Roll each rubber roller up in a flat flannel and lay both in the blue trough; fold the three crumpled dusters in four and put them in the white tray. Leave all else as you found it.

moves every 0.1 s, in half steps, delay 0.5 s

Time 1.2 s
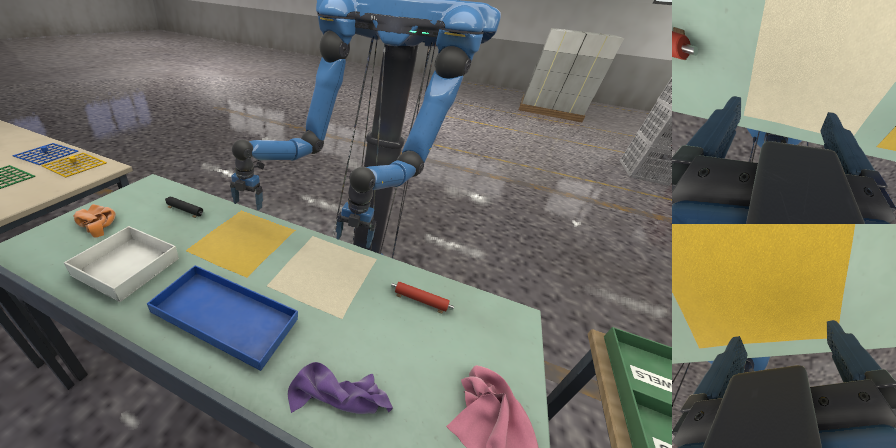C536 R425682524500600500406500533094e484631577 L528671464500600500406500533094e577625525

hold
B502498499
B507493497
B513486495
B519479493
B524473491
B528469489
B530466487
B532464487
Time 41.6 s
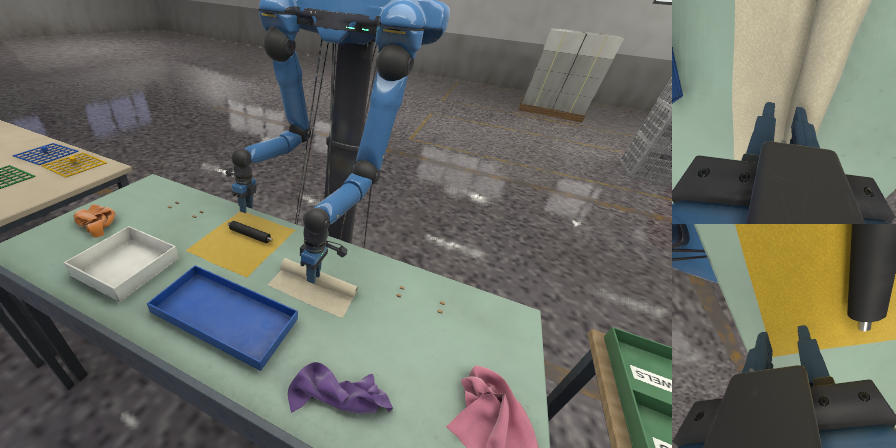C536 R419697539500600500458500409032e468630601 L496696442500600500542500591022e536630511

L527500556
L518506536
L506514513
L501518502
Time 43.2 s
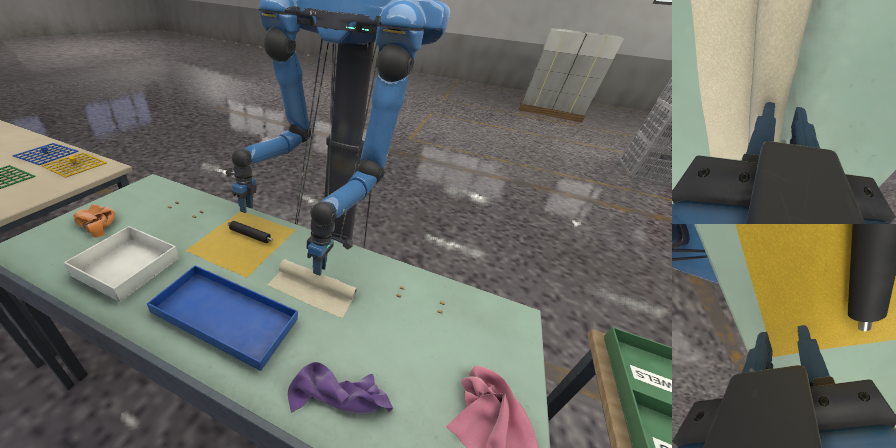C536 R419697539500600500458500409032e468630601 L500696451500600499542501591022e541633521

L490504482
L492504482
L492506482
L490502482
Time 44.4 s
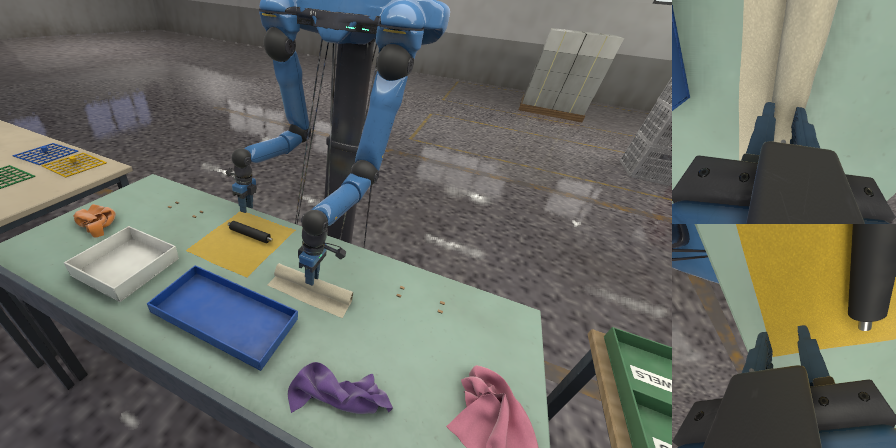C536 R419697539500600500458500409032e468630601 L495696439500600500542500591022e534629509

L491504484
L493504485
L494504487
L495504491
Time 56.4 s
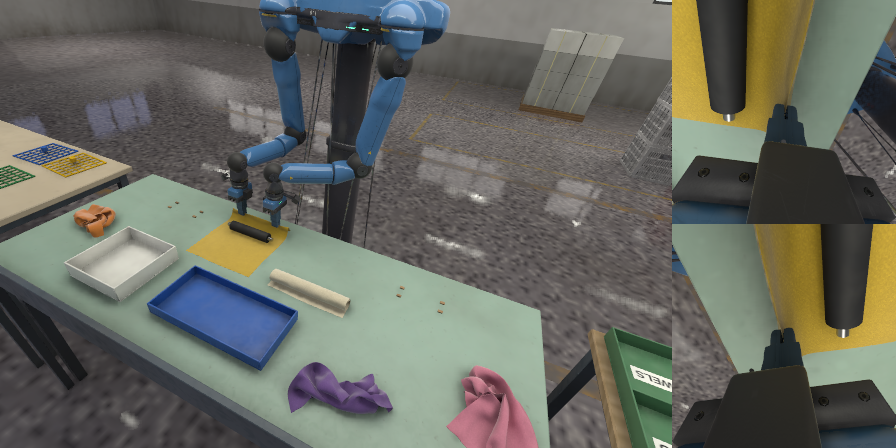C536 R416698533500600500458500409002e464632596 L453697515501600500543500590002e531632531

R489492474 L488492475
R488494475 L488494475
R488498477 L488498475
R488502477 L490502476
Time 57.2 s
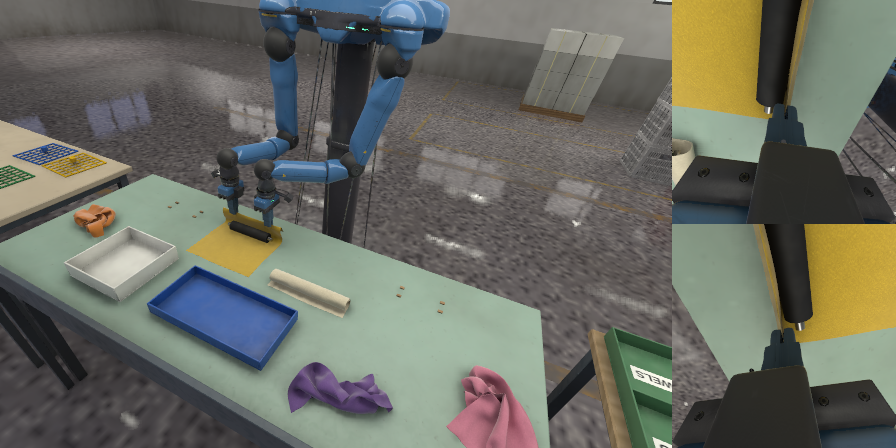C536 R410690521500600500458500409002e456634587 L448689503501600500543500590002e524631527

R493512485 L491510486499500503500
R493512485 L493512485
R493512485 L493512485
R493512484 L493512485
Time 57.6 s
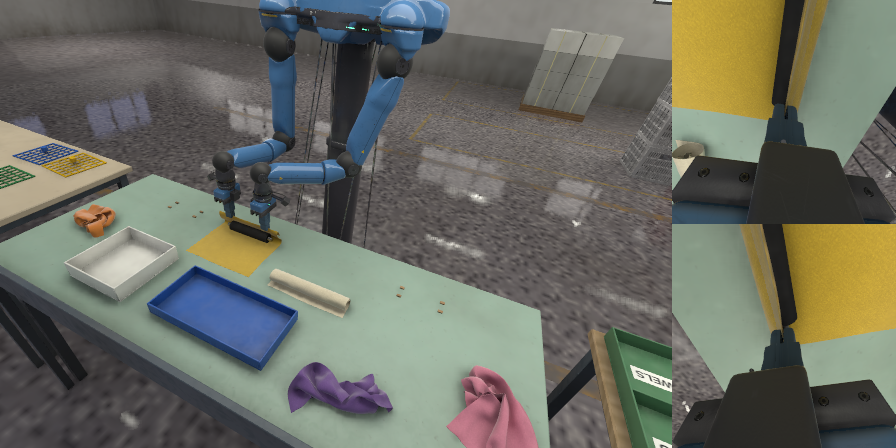C536 R408691517500600500458500409002e453634583 L446690499501600500543499591002e521629525

R493510485 L493510485
R493506485500500500505 L493508485500500500510
R494504489 L494504489500500500505
R495502491500500500510 L495500491500500500510
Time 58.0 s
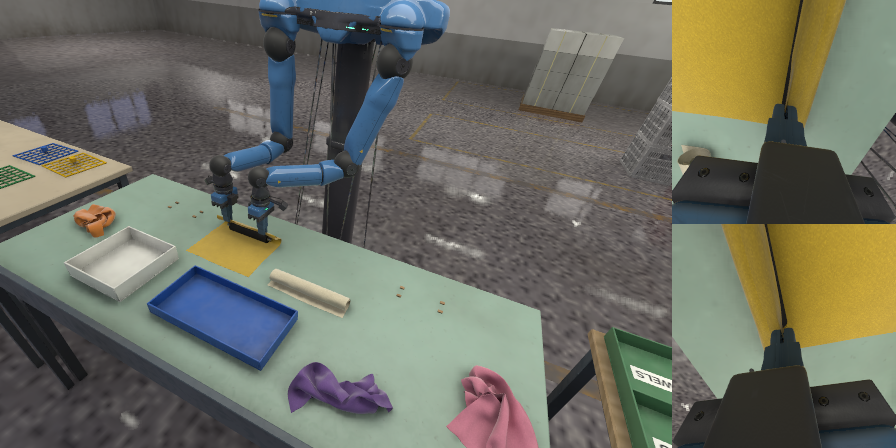C536 R407694512500600500458500409002e451634579 L444693495500600500543500591002e519629523

R498500492 L498498492
R498498492498500501508 L498498492500500500509
R498498494 L498500494
R497500497500500500504 L496500495500500500512
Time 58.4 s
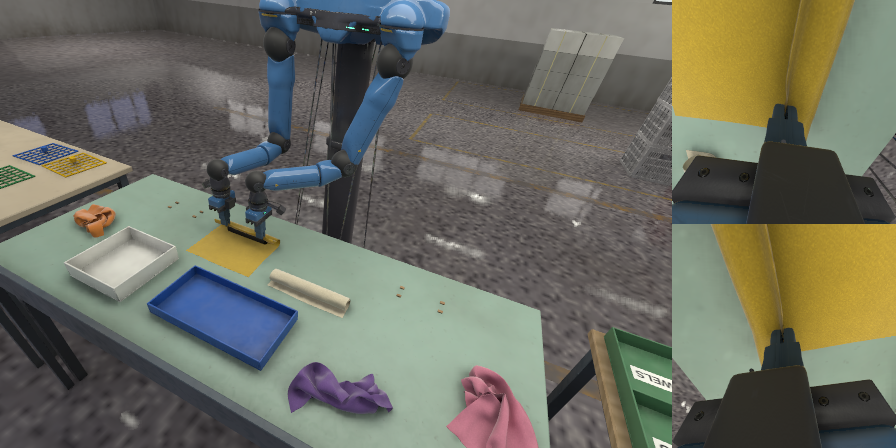C536 R405696509500600500458500409002e449634576 L443695491500600500543500590002e517627521

R499500496
R499500498 L499500498
hold
hold
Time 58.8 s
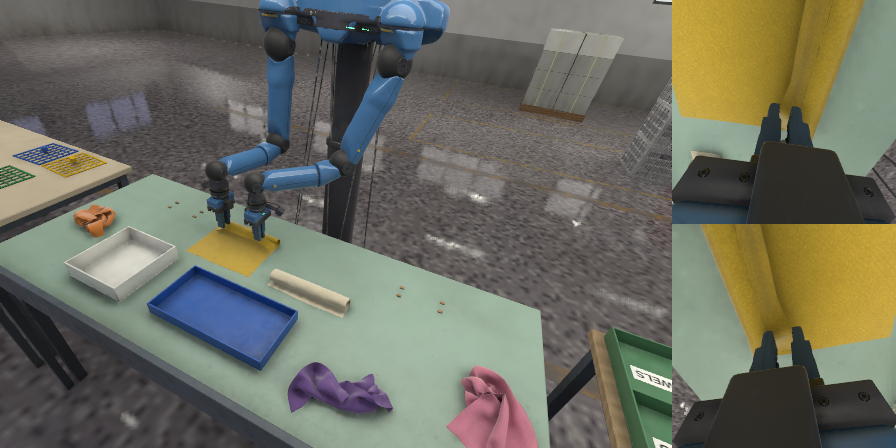C536 R404696507500600500458499409020e448634575 L442695490500600500543500590012e515627520

hold
R500498500 L500498500
R499492498 L499492498
R498486494500500500504 L499486496500500500504
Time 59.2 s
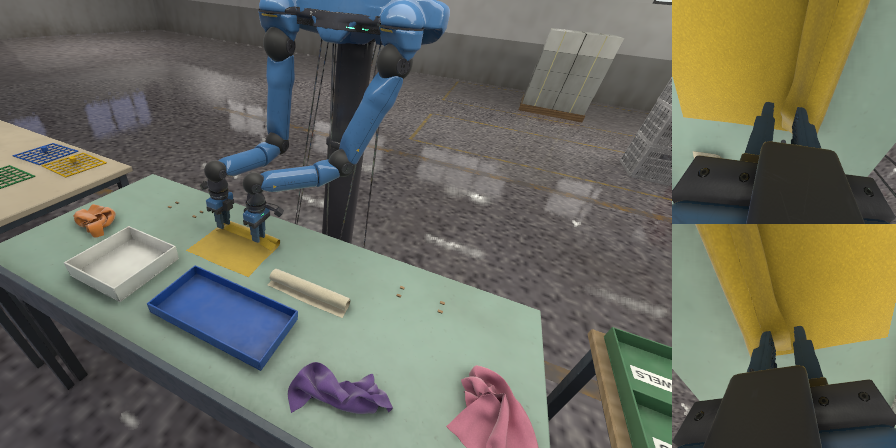C536 R404696507500600500458500409024e448634574 L441695489500600500543500590024e514626520

R496480493 L496480493
R495474491500500500506 L495474491500500500506
R495474491 L497474490
R498478492 L498480492
R499488496 L499488496
hold
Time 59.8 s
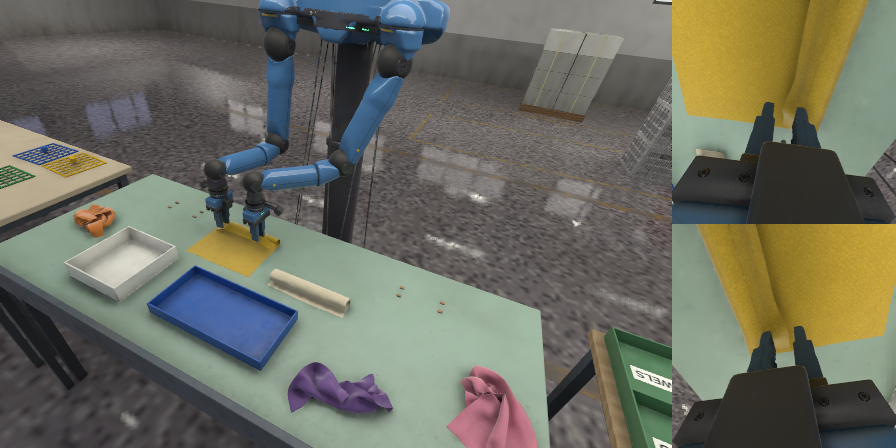C536 R404694506500600500458500409024e447634574 L441693488500600500543500590024e514626520

hold
hold
hold
hold
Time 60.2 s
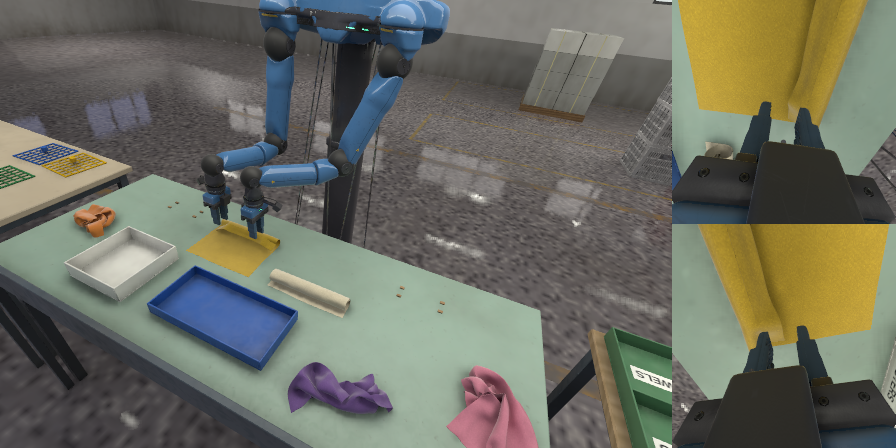C536 R403689505500600500458500409030e446634572 L441689487500600500543500590030e514626519

R521502508500500500497 L521500481500500500504
R545504515500500500495 L544500460500500500509
R559506519 L560500451
R566506521 L567498447500500500514
R566508521 L569498440
R561510520499500498497 L570500437500500500506
R549510516 L569500435
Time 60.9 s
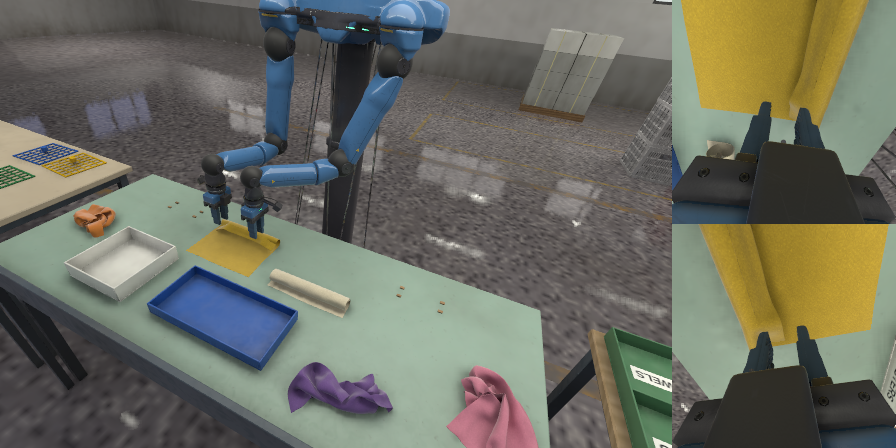C536 R404689505500600500458500409030e447634573 L442688485500600500543500591030e515626518

R537510509 L568500436499500498508
R524510503 L565500435
R515510499 L566500432497500499508
R510512499 L566500430
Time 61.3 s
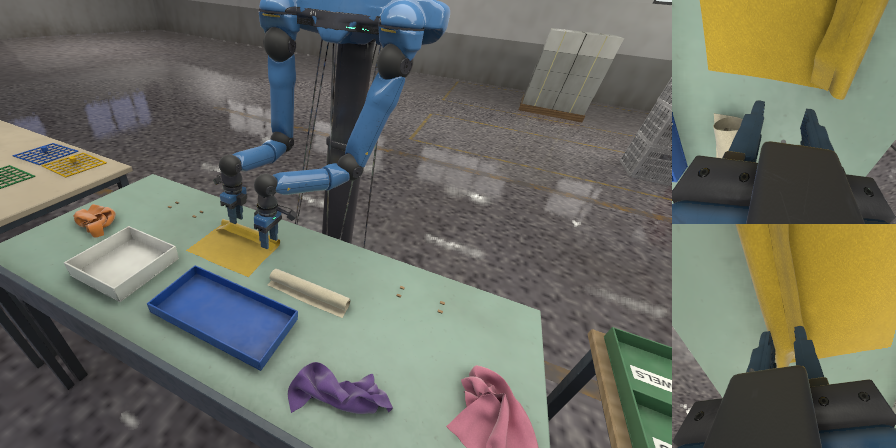C536 R416690509499600500458500409025e452634582 L454688475500600500542500591044e523629517

R510514499 L564500431500500500504
R506512500 L557498437
R504512501 L550498442
R502512499 L541502451
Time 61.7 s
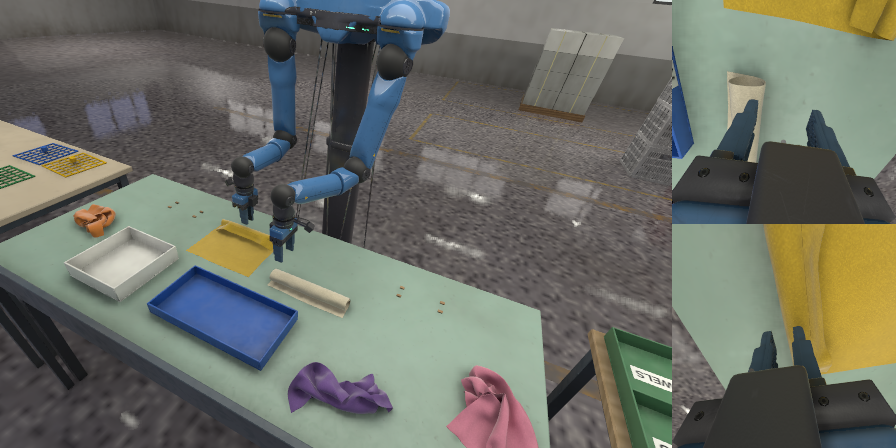C536 R427693512500600499458499409022e454634587 L471688458500600501543499590058e528630514

R500510500 L532504462
L518502479
hold
hold
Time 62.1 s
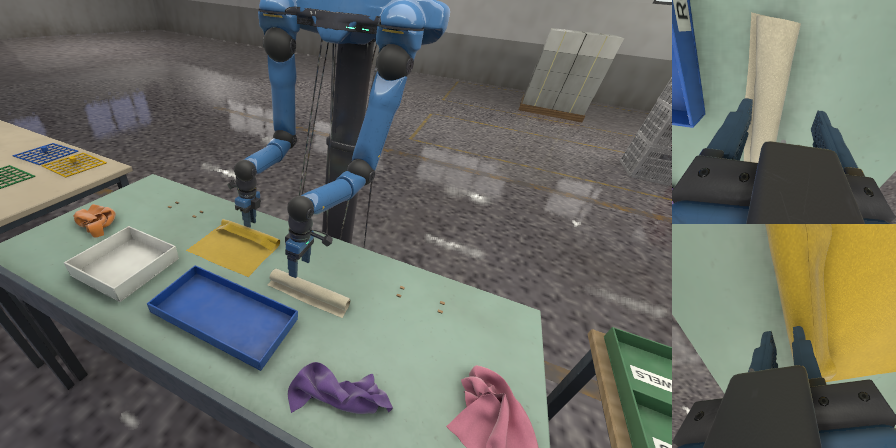C536 R429695511500600500458500409022e454634587 L484688445500600500543500590070e531629509

hold
hold
hold
L497500499
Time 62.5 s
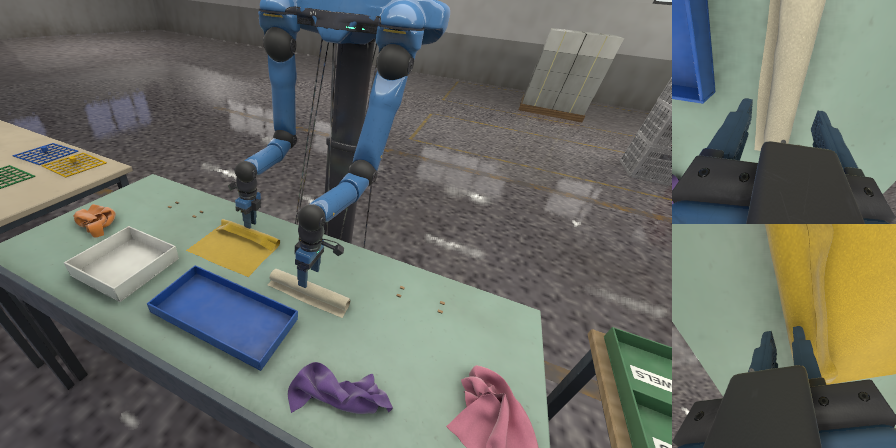C536 R429697511500600499458499409022e454634588 L493688435500600500543500590070e532628504

hold
L497500499
hold
hold
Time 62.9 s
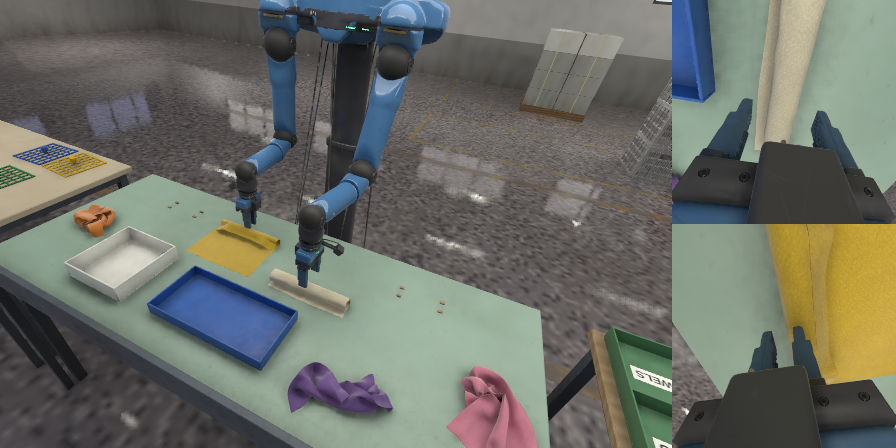C536 R429697511500600499458499409022e454634588 L493688435500600500543500590070e532628505

hold
hold
hold
hold
hold
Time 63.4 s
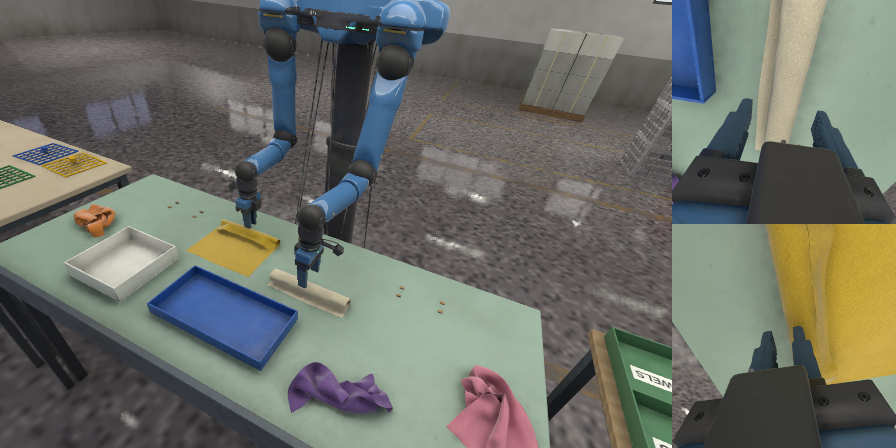C536 R429697511500600499458499409022e454634588 L492688435500600500543500590070e532628504

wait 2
R497506497
R495506491
R492504488
R491504484
R489504480
R490504482
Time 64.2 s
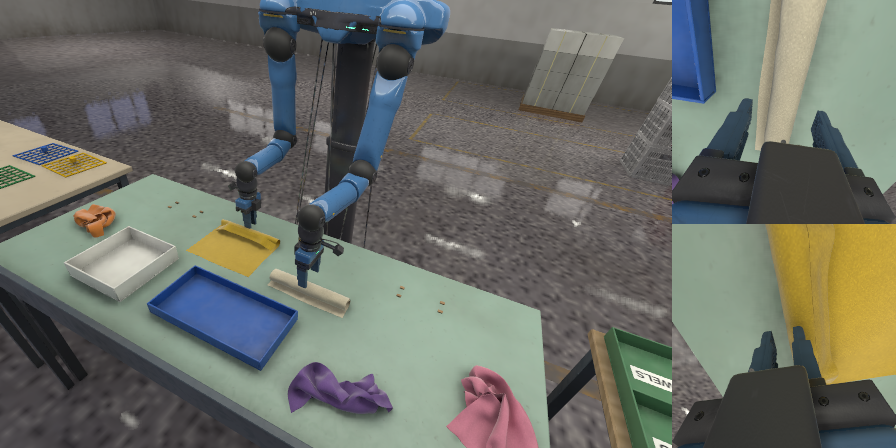C536 R429697511500600499458499409022e454634588 L492688435500600500543500590070e532628504

R490504482
R489504480
R489504480
R489506480
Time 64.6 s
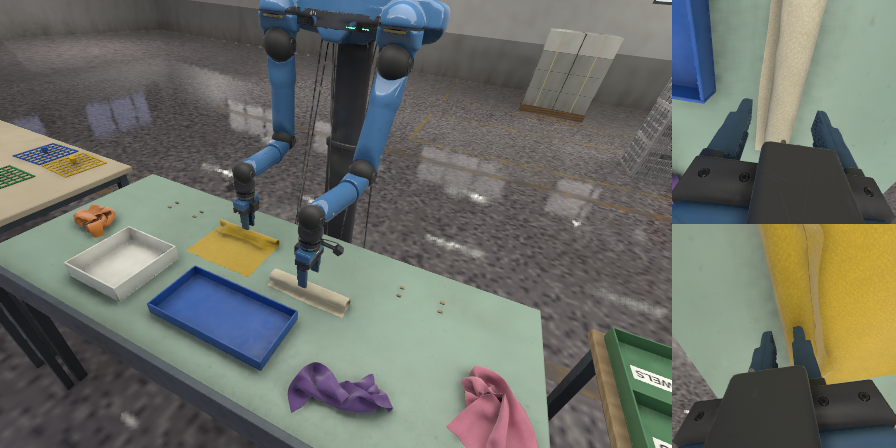C536 R427696508500600499458499409022e453634585 L492688435500600500543500590070e532628504

R490506482
R490506482
R490504482
R490502482
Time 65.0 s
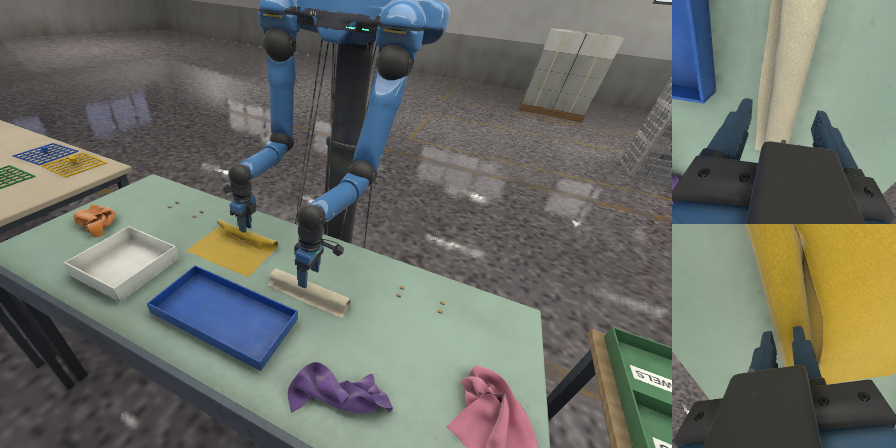C536 R426696504500600499458499409022e451634580 L492688435500600500543500590070e532628504

R489500480
R487502481
R487502479
R489504480
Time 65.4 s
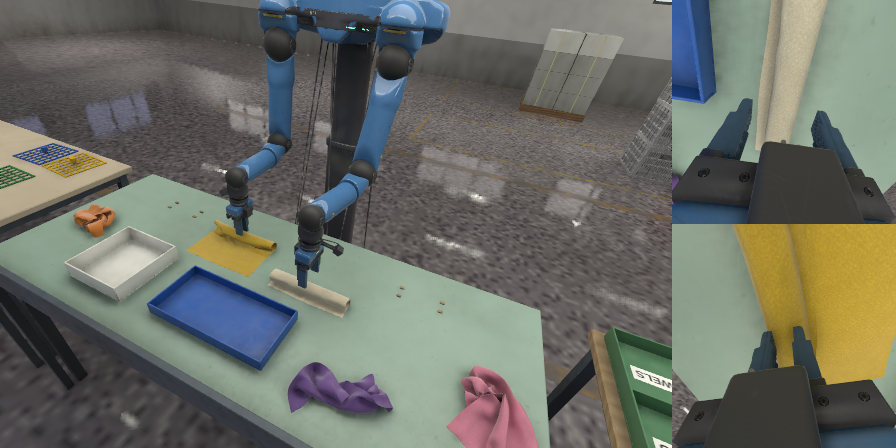C536 R423697499500600499458499409022e450634575 L492688435500600500543500590070e532628504

R489504480
R489504480
R489504480
R488504483
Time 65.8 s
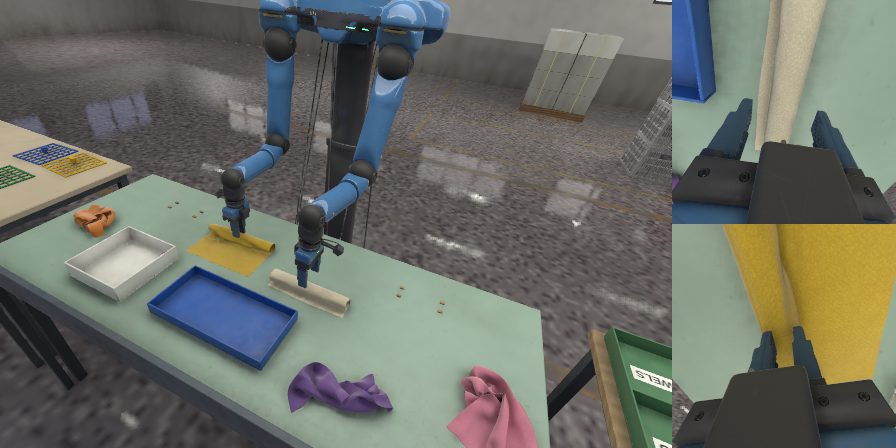C536 R421696495500600500458500409022e448634571 L492688435500600500543500590070e532628504

R491506484
R492506488
R493506492
R494506496
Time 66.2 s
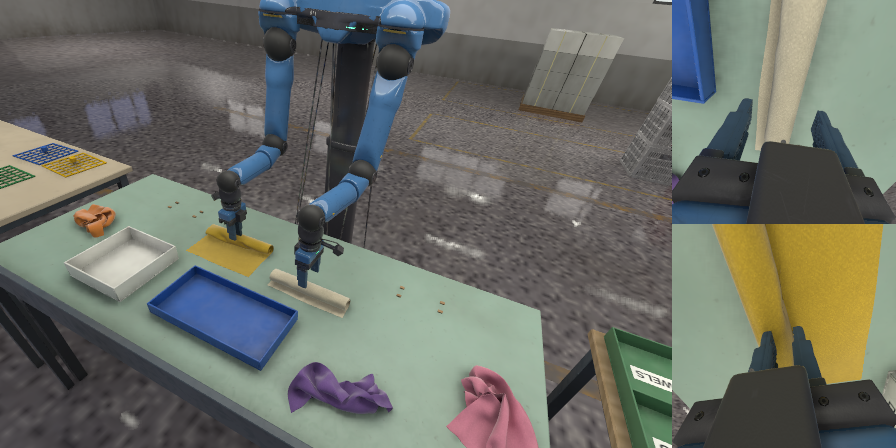C536 R419696490500600500458500409022e446633566 L492688435500600500543500590070e532628504

hold
R498506501
hold
hold
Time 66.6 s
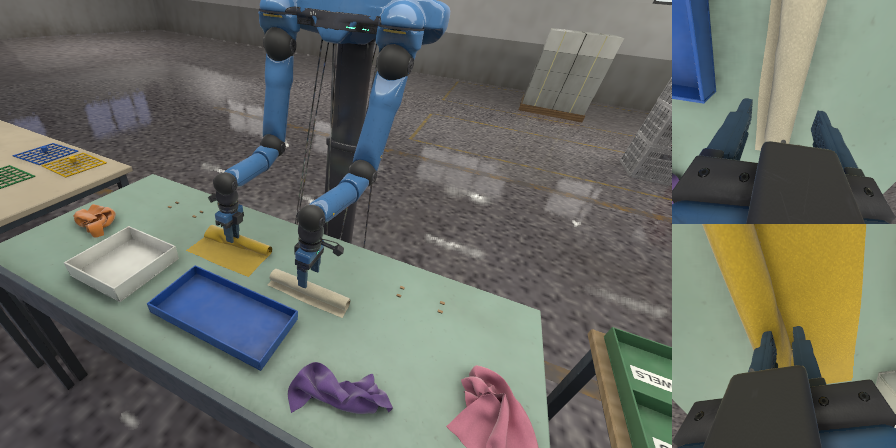C536 R418696487500600500458500409022e445632562 L492688435500600500543500590070e532628504

R499496503
R499488503
R497484499
R501484502
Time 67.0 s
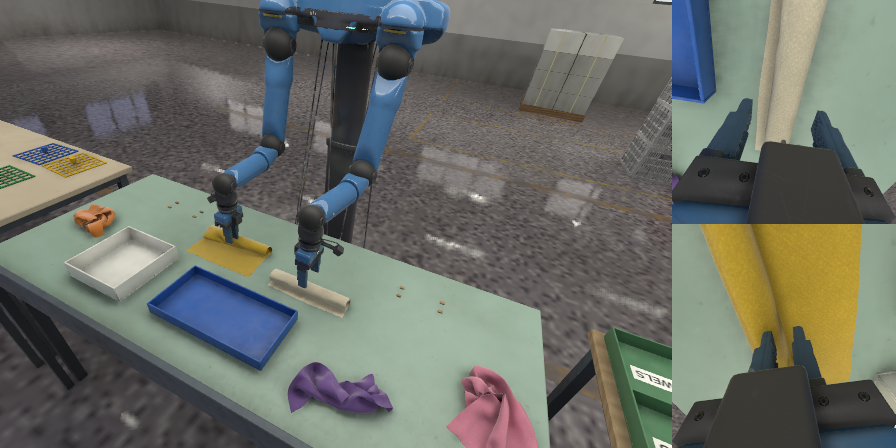C536 R418696486500600500458500409022e445632561 L492688435500600500543500590070e532628504

R511490520
R520498542
R524502555
R526502555
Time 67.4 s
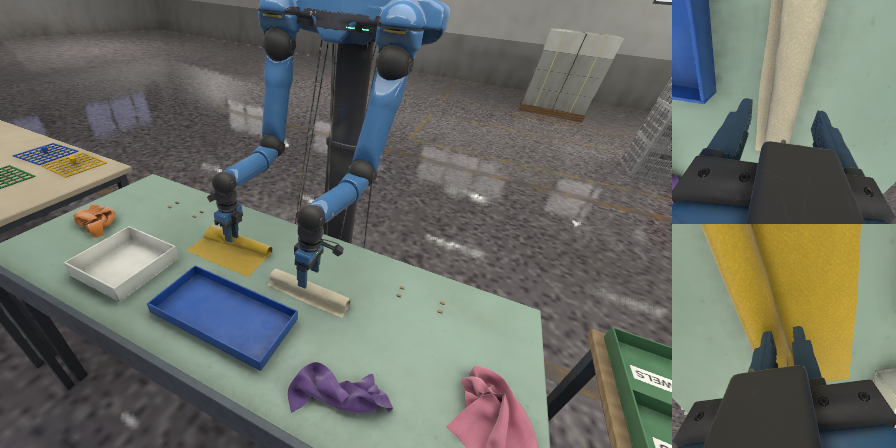C536 R417695486500600500458500409022e445632562 L492689435500600500543500590070e532628504

R517500534
R506500511
hold
hold
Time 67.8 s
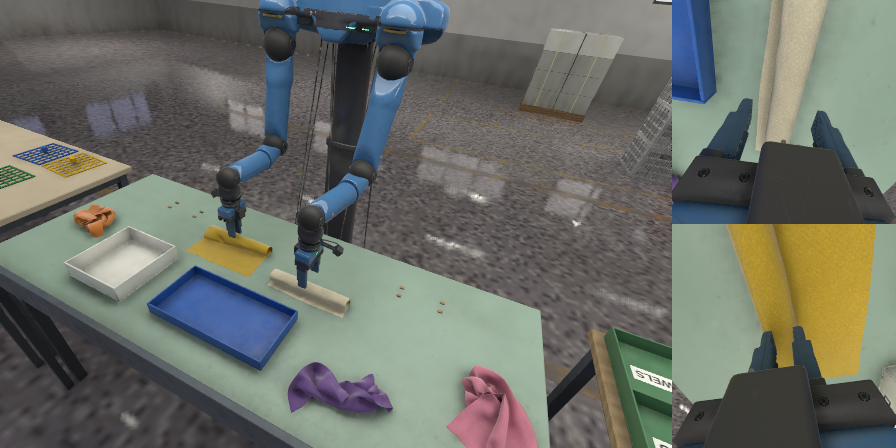C536 R420693492500600500458500409022e446633567 L492689435500600500543500590070e532628504

hold
hold
R501506504
R501514504
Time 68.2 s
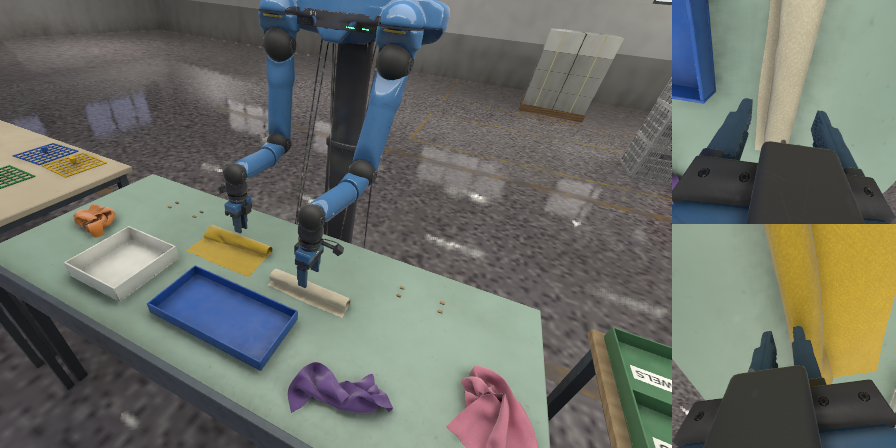C536 R423693499500600499458499409022e449634574 L492688435500600500543500590070e532628504

R501518502
R500514500
R499508496
R496506493
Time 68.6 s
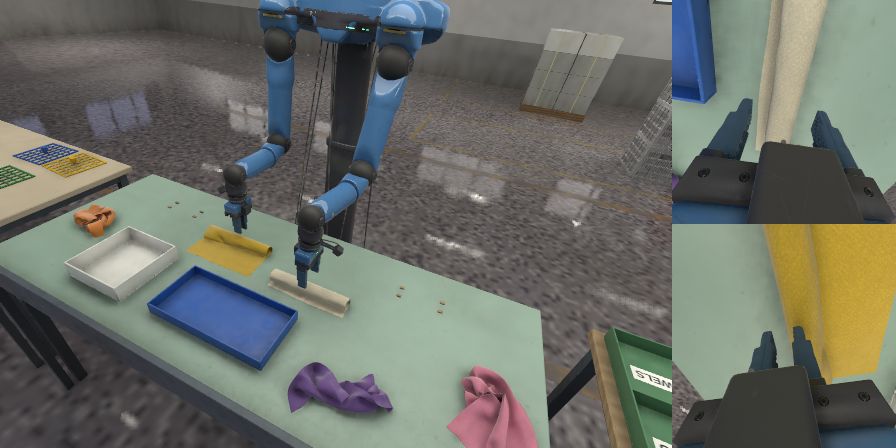C536 R423694498500600500458500409022e449634574 L492688435500600500543500590070e532628504

R494504489
R493504485
R490504482
R490504482
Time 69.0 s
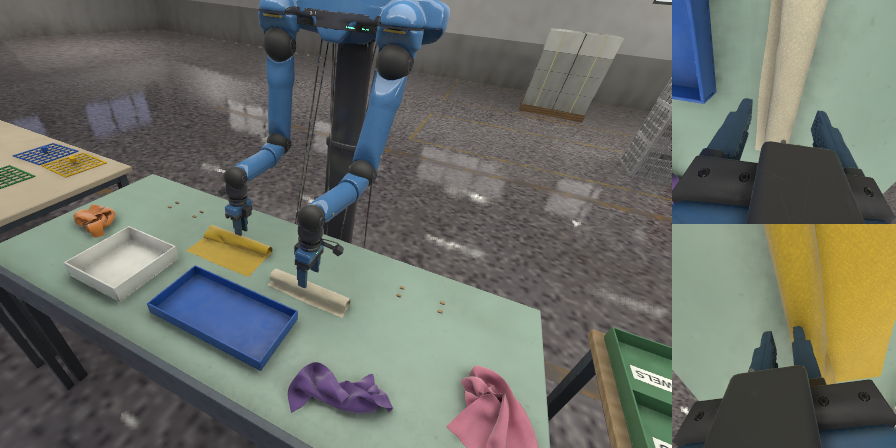C536 R423696499500600499458499409022e449634574 L492688435500600500543500590070e532627504

R493504484
R491504484
R491504484
R491504484
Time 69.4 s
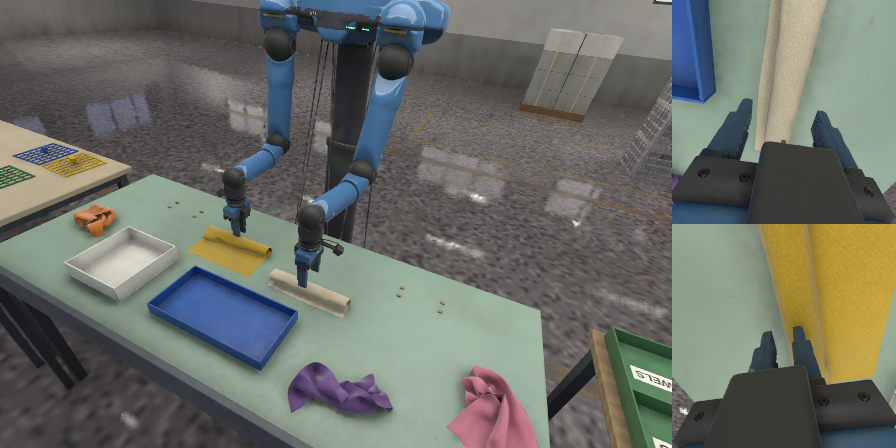C536 R422696496500600499458499409022e449634572 L492688435500600500543500590070e532628504

R490504482
R490506482
R491506484
R491506484
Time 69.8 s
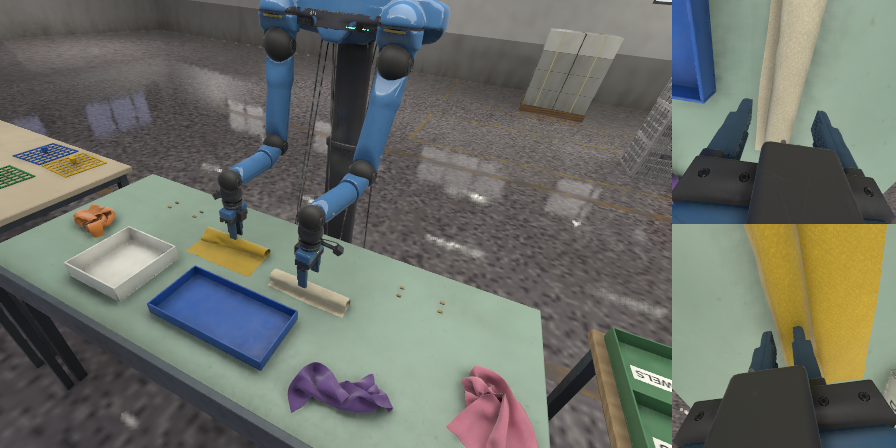C536 R420696492500600499458499409022e447633568 L492688435500600500543500590070e532628504

R491502484
R490500482
R489500480
R489502480
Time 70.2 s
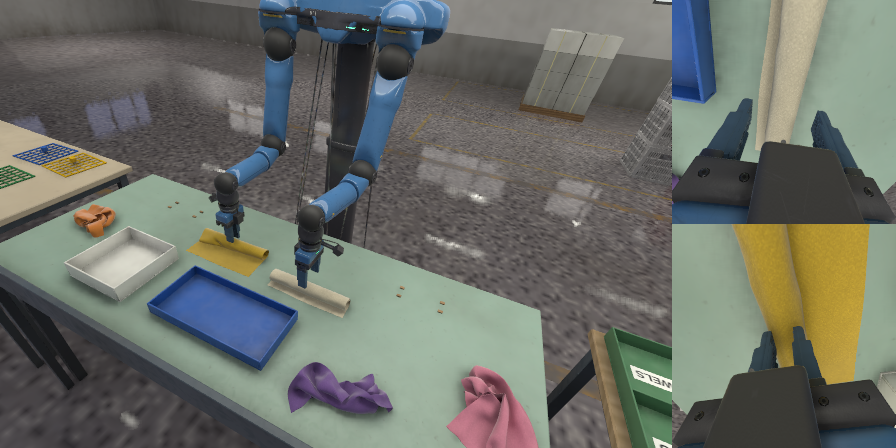C536 R418697487500600499458499409022e445633563 L492689435500600500543500590070e532628504

R490502482
R490502482
R490502482
R491504484
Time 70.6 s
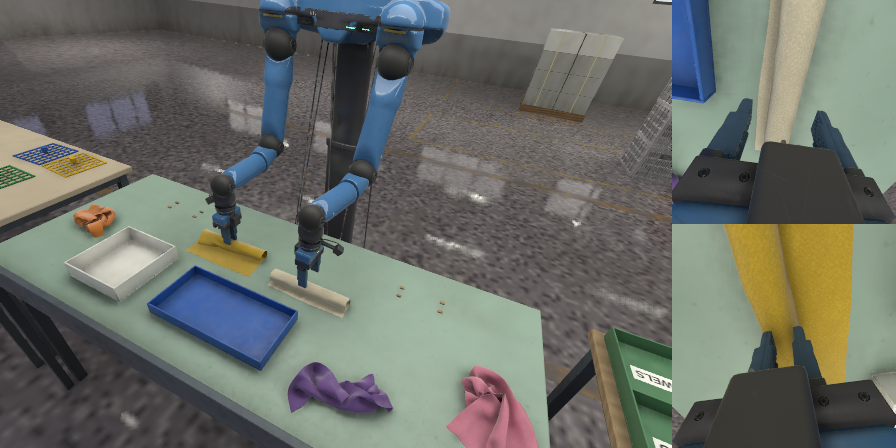C536 R416696484500600500458500409022e444632559 L492688435500600500543500590070e532628504

R490504482
R490504482
R491504486
R492504490
